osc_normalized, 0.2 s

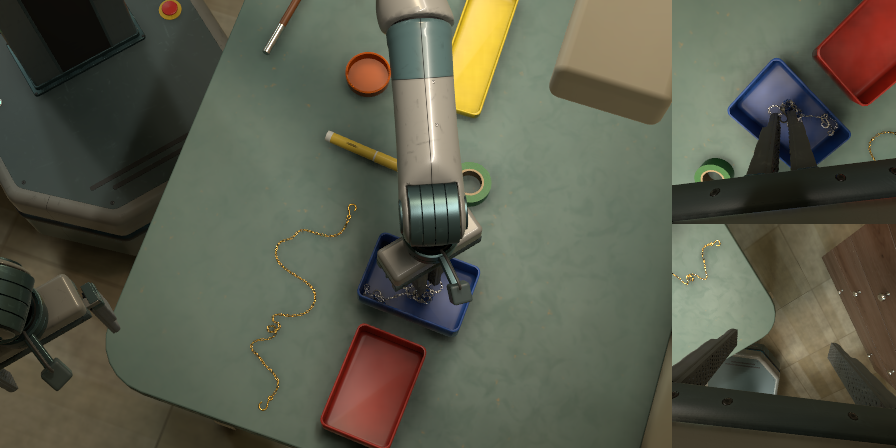R 688 -223 216, 0 0 -100, 0 -100 0, 128. L 808 233 44, 4 0 -100, 0 -100 0, 12. Camera 1112 -48 1537, -28 14 -95, 52 86 -3

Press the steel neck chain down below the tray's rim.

[0.000, 0.000, 0.000, 0.000, 0.000, 0.000, -1.00, 0.020, 0.007, -0.069, 0.000, 0.000, 0.000, 1.00]
